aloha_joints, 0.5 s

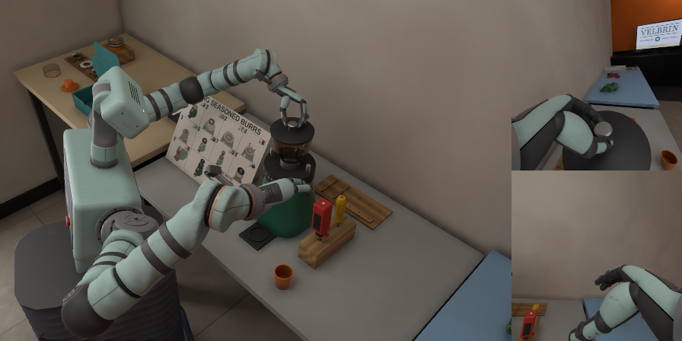R joints 88 137 -43 107 152 -63 44, 395 -405 524, 43 45 -78, 90 -21 37, 75, tips 13 -5 105, 18 83 106, 3 84 106. L joints 96 40 -38 71 122 -84 55, 602 -4 380, -28 -56 -78, -85 52 -6, 20, tips 16 -23 104, 19 -56 106, 4 -54 104. Torso joints 173. Base. Camera 84 -1029 1193, 28 70 -66, 93 -36 1
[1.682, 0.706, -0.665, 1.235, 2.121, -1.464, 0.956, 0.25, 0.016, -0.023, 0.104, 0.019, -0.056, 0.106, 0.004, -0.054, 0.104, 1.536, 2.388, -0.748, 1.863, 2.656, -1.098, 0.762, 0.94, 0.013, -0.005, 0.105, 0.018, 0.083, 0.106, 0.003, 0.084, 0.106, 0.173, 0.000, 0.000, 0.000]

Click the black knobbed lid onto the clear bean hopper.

[1.695, 0.706, -0.674, 1.229, 2.128, -1.484, 0.970, 0.08, 0.016, -0.025, 0.103, 0.018, -0.055, 0.105, 0.004, -0.054, 0.103, 1.535, 2.387, -0.740, 1.859, 2.658, -1.104, 0.765, 0.94, 0.013, -0.005, 0.105, 0.018, 0.083, 0.106, 0.003, 0.084, 0.106, 0.172, 0.000, 0.000, 0.000]
